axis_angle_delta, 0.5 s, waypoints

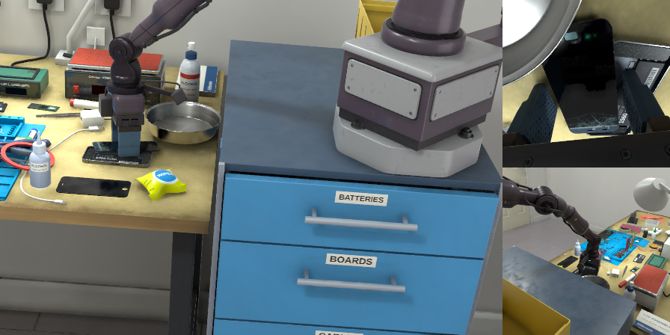R 465 218 16, -8 5 -100, -89 46 9, 68. Camera -682 1095 711, 61 -65 -45, -70 -71 8

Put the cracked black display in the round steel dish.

position: 0.0 0.0 -0.1; rotation: -0.75 -0.56 -0.37 0.1; gripper: 6.1
